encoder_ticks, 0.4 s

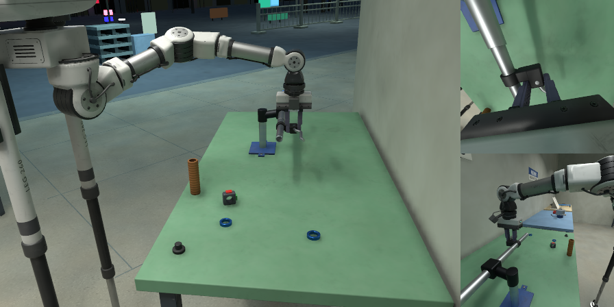R joints -60 107 111 67 65 78 -92, 802 303 151, 0 0 -100, 100 0 0, 26. Torso joints 657. Base. Camera 794 -946 578, -15 91 -38, 99 15 -4
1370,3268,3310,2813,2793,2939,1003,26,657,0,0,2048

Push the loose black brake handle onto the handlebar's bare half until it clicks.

1374,3247,3314,2728,2798,2959,1092,0,657,0,0,2048
